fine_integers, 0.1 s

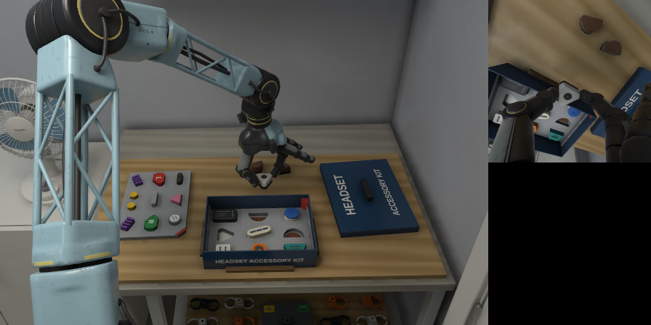R 644 -394 117, 3 -8 -100, 27 -96 8, 35, tips 0 -31 177, 30 126 155, 0 28 179, -30 126 156. Base. Camera -302 -151 943, 77 -15 -63, -22 -98 -3
64363,-39404,11718,30308,4232,293,3483,0,-3056,17656,3035,12642,15530,0,2757,17918,-3034,12612,15566,0,0,0

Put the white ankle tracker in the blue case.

61676,-35847,12503,28915,10355,440,1985,0,-2341,17462,3034,12644,15528,0,1636,17605,-3034,12796,15379,9,-3,3
